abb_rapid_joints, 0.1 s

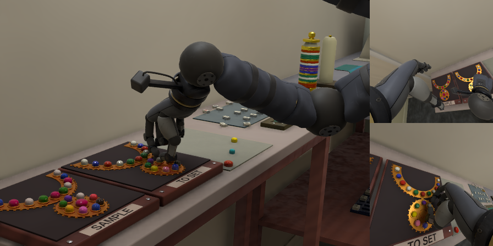R joints 52 13 -50 88 8 -111 80, 608 -120 25, 0 0 -100, 74 -67 0, 6, tips 17 31 106, 19 60 107, 7 45 64, -10 43 56, -22 42 51. L joints 108 11 -70 71 67 -99 55, 611 11 365, 0 0 -100, -100 0 0, 96, tips 15 12 123, 21 -106 124, 4 -106 125, -13 -107 122, -28 -104 102. Torso joints 665. Camera 264 829 360, 29 -92 -25, -95 -31 4
T_ROB_R: MoveAbsJ [52.0,12.9,-49.7,88.3,8.4,-111.3,79.8], vmax, fine, tool0;
T_ROB_R: g_MoveTo 6.1;
T_ROB_R: Set_thumb [17.2,31.3,106.1];
T_ROB_R: Set_index [18.9,60.2,107.5];
T_ROB_R: Set_middle [6.7,44.7,64.4];
T_ROB_R: Set_ring [-10.0,42.8,56.1];
T_ROB_R: Set_little [-21.9,41.5,51.0];
T_ROB_L: MoveAbsJ [108.5,10.6,-69.6,70.9,67.0,-99.1,55.2], vmax, fine, tool0;
T_ROB_L: g_MoveTo 96.0;
T_ROB_L: Set_thumb [15.1,12.0,123.1];
T_ROB_L: Set_index [21.1,-105.7,124.2];
T_ROB_L: Set_middle [4.0,-106.2,125.3];
T_ROB_L: Set_ring [-12.5,-106.9,121.5];
T_ROB_L: Set_little [-28.1,-104.4,102.2];
Set_torso [665.3];

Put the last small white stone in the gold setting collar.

T_ROB_R: MoveAbsJ [52.6,12.7,-49.4,88.6,8.6,-112.1,79.3], vmax, fine, tool0;
T_ROB_R: g_MoveTo 5.2;
T_ROB_R: Set_thumb [17.2,32.1,106.1];
T_ROB_R: Set_index [18.0,61.7,107.5];
T_ROB_R: Set_middle [6.7,42.7,72.4];
T_ROB_R: Set_ring [-10.0,41.0,61.8];
T_ROB_R: Set_little [-21.9,39.5,55.0];
